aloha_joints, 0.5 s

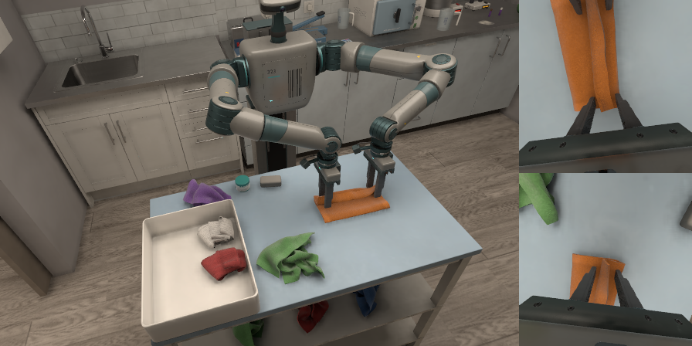R joints 101 13 -113 98 -86 69 -5, 585 0 867, 5 0 -100, -100 4 -5, 44. L joints 97 39 -107 108 88 -74 -22, 593 191 867, 6 0 -100, -100 2 -6, 47. Torso joints 664. Base. Camera 1363 -387 1761, -74 14 -66, 25 96 -7
[1.687, 0.672, -1.876, 1.882, 1.530, -1.299, -0.379, 0.37, 1.758, 0.229, -1.965, 1.719, -1.494, 1.197, -0.085, 0.35, 0.664, 0.000, 0.000, 0.000]

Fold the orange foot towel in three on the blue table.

[1.677, 0.648, -1.865, 1.798, 1.546, -1.302, -0.440, 0.37, 1.741, 0.224, -1.956, 1.634, -1.480, 1.203, -0.171, 0.35, 0.663, 0.000, 0.000, -0.001]
